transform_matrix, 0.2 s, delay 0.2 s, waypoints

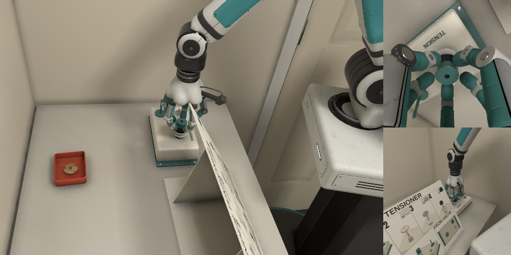R 501 -2 894, 0 0 -100, 96 27 0, 35, tips 0 -26 146, 24 -8 146, 15 21 147, -14 20 147, -24 -8 146. Base. Camera 485 765 1550, -1 -75 -66, -99 -9 12
matrix: -0.268 0.963 -0.003 0.501 0.963 0.268 0.005 -0.002 0.005 -0.002 -1.000 0.894; gripper: 0.035; thumb: 0.000 -0.026 0.146; index: 0.024 -0.008 0.146; middle: 0.015 0.021 0.147; ring: -0.014 0.020 0.147; little: -0.024 -0.008 0.146
base: 0.000 0.000 0.000

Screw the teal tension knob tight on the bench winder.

matrix: -0.894 0.448 0.001 0.500 0.448 0.894 0.003 -0.003 0.000 0.003 -1.000 0.893; gripper: 0.037; index: 0.025 -0.009 0.146; middle: 0.016 0.022 0.147; ring: -0.015 0.022 0.147; little: -0.026 -0.009 0.146
